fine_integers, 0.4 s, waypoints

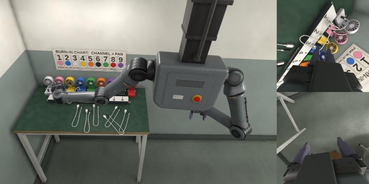R 219 -235 61, 0 0 -100, 0 -100 0, 94. L 318 814 147, 70 18 -69, 54 51 67, 25. Base. Camera -835 251 1133, 78 -1 -63, 4 -100 7
21891,-23485,6113,-31416,1,-17,9400,31781,81402,14724,11198,21830,6913,2479,0,0,0

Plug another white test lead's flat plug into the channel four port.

21898,-23464,6117,-31410,4,-17,9400,31046,77445,12132,5956,22389,4401,2479,-11,-6,-1
